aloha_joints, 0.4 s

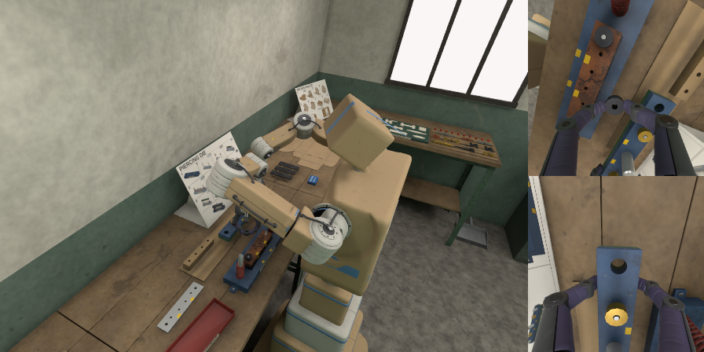R joints 104 0 -125 73 -61 22 -19, 450 -119 56, 0 -1 -100, -100 -6 0, 42, tips 0 -28 145, 0 31 146. L joints 111 8 -111 105 -67 14 37, 351 102 108, 0 0 -100, 86 50 0, 19, tips 0 16 145, 0 -19 146. Torso joints 497. Base. Camera -93 849 938, 39 -74 -55, -86 -50 7
[1.937, 0.134, -1.936, 1.828, -1.175, 0.247, 0.640, 0.15, 0.000, 0.016, 0.145, 0.000, -0.019, 0.146, 1.817, 0.003, -2.173, 1.266, -1.059, 0.382, -0.336, 0.34, 0.000, -0.028, 0.145, 0.000, 0.031, 0.146, 0.497, 0.000, 0.000, 0.000]

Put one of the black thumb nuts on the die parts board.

[1.913, 0.256, -2.074, 1.762, -1.107, 0.218, 0.130, 0.03, 0.000, -0.012, 0.129, 0.000, 0.022, 0.120, 1.818, 0.002, -2.173, 1.266, -1.059, 0.383, -0.337, 0.22, 0.000, 0.013, 0.124, 0.000, -0.027, 0.109, 0.497, 0.000, 0.000, 0.000]
